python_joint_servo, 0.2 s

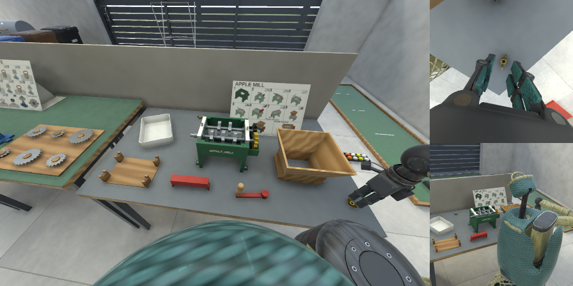R joints 93 142 90 140 -90 -93 1, 160 -627 69, 0 0 -100, -6 -100 0, 34. Torso joints 511. Base. Head -19 46. Camera 126 -27 601, 66 -23 -72, -32 -95 0
arm.servo_j([1.618, 2.478, 1.564, 2.437, -1.575, -1.619, 0.019])
arm.gripper.move(0.034)
torso.move(0.511)
base.move(0.000, 0.000, 0.000)
head.move(-0.331, 0.799)

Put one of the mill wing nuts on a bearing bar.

arm.servo_j([1.619, 2.476, 1.544, 2.432, -1.590, -1.606, 0.016])
